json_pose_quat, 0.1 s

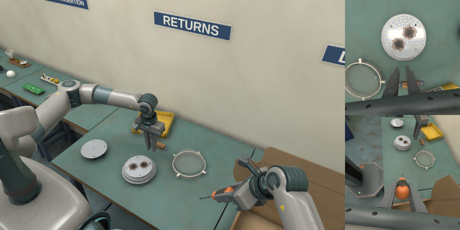R 421 -349 272, 15 55 -82, 97 -26 0, 32. L 599 73 87, 1 0 -100, -10 100 0, 19. Base. Camera -49 -470 968, 65 42 -63, 54 -84 -1
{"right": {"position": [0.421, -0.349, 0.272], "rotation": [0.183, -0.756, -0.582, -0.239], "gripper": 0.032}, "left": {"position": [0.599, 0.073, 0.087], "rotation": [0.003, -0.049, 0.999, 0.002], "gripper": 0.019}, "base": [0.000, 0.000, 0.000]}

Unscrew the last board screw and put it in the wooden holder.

{"right": {"rotation": [0.183, -0.755, -0.582, -0.239], "gripper": 0.000}, "left": {"position": [0.574, 0.060, 0.086], "rotation": [0.002, 0.232, 0.973, 0.001]}}
